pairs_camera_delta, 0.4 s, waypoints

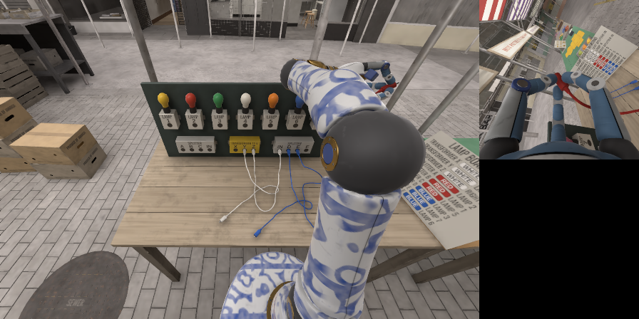R 389 -197 489, 99 7 10, -12 69 71, 13, tips 0 -12 145, 14 6 146, -15 6 146. Base. Head 0 46. Camera 774, 0 -70 -72

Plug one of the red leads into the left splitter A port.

position x=-69 y=-58 z=-110 rotation rx=+2.3 ry=-6.3 rz=-21.4 grip=-13 thumb thumb_x=+0 thumb_y=+0 thumb_z=+0 index index_x=-4 index_y=-1 index_z=-2 middle middle_x=+5 middle_y=-1 middle_z=-2 | base forward=+0 left=+0 turn_left=+0.0
